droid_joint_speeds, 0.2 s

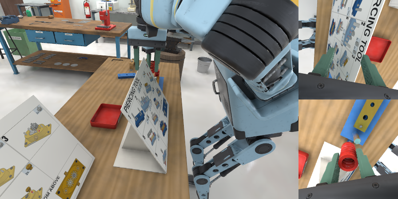R joints 119 32 -83 111 -82 98 -50, 436 -109 1039, 1 1 -100, -77 -64 -1, 32. L joints 155 45 -106 108 -58 95 -29, 425 217 1161, -1 0 -100, 100 1 -1, 54. Torso joints 433. Base. Camera 363 732 1380, 8 -83 -56, -99 -12 5

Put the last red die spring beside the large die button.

[-0.11, 0.10, -0.18, 0.20, -0.15, -0.21, 0.05, 0.80, -0.01, 0.00, -0.01, 0.01, -0.01, -0.01, 0.00, 0.51, 0.005, 0.000, 0.000, 0.00]
